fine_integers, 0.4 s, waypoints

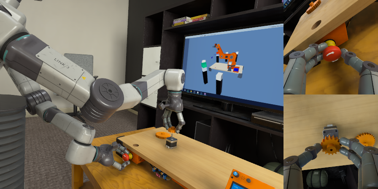R 820 -283 173, 7 1 -100, 0 100 1, 36, tips 0 -27 145, 12 26 146, -12 26 146. L 623 -196 37, 92 13 -37, -12 -81 -57, 26, tips 0 27 145, 12 -14 147, -12 -18 147. Camera 245 -847 447, 56 81 -16, 83 -56 6
82002,-28267,17289,-20,30665,206,3582,0,-2714,14487,1152,2584,14583,-1151,2572,14632,62345,-19594,3666,-22109,6003,-14288,2569,0,2654,14507,1152,-1443,14655,-1152,-1807,14696

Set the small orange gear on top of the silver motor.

82004,-28220,16735,-25,30655,228,2082,0,-1182,14077,1152,1416,14296,-1151,1397,14343,62359,-19605,3613,-22126,6092,-14228,1079,0,1109,14009,1151,-87,14147,-1151,-584,14259
